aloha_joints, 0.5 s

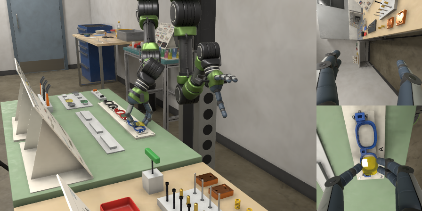R joints -69 46 55 -37 -84 -114, 384 378 927, 0 0 -100, -100 -2 0, 32, tips 0 -24 145, 12 25 146, -12 25 146. L joints 80 0 140 0 -108 0, 162 691 1086, 17 94 -31, -5 -31 -95, 126, tips 0 75 145, 12 -74 147, -12 -74 147. Torso joints 619. Base. Camera 870 1673 1429, -39 -87 -30, -91 41 -2
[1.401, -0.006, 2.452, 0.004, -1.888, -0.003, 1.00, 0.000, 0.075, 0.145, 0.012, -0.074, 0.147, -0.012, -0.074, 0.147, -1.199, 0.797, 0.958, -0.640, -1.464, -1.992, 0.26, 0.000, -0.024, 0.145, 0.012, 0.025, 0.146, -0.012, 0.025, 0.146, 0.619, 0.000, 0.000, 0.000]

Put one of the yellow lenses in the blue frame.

[1.401, -0.006, 2.452, 0.004, -1.888, -0.003, 1.00, 0.000, 0.075, 0.145, 0.012, -0.074, 0.147, -0.012, -0.074, 0.147, -1.197, 0.809, 0.911, -0.645, -1.447, -1.962, 0.14, 0.000, -0.020, 0.145, 0.012, 0.021, 0.146, -0.012, 0.021, 0.145, 0.619, 0.000, 0.000, 0.000]
